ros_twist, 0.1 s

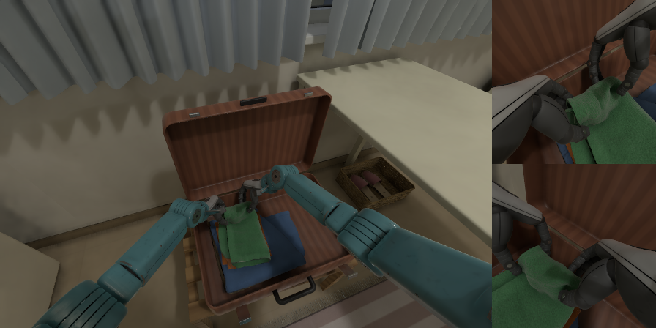R 636 -119 502, -26 33 -91, 94 28 -17, 36, tips 15 22 124, 21 72 125, 4 72 125. L 614 -35 490, -19 -42 -89, -98 8 17, 35, tips 15 -22 124, 21 -72 126, 4 -72 126. Base. Head -14 47. Camera 239 -19 1163, 66 -17 -73, -24 -97 0

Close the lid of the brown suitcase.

right_twist: {linear: {x: 0.002, y: 0.001, z: 0.006}, angular: {x: 0.00, y: 0.00, z: 0.00}}
right_gripper: {position: 0.039}
right_thumb: {thumb_x: 0.000, thumb_y: 0.000, thumb_z: 0.000}
right_index: {index_x: 0.000, index_y: 0.000, index_z: 0.000}
right_middle: {middle_x: 0.000, middle_y: 0.000, middle_z: 0.000}
left_twist: {linear: {x: 0.000, y: -0.004, z: 0.018}, angular: {x: 0.00, y: 0.00, z: 0.00}}
left_gripper: {position: 0.039}
left_thumb: {thumb_x: 0.000, thumb_y: 0.018, thumb_z: 0.000}
left_index: {index_x: -0.001, index_y: -0.009, index_z: 0.000}
left_middle: {middle_x: 0.000, middle_y: 0.000, middle_z: 0.000}
cmd_vel: {linear: {x: 0.000, y: 0.000}, angular: {z: 0.00}}
head: {pan: 0.00, tilt: 0.00}
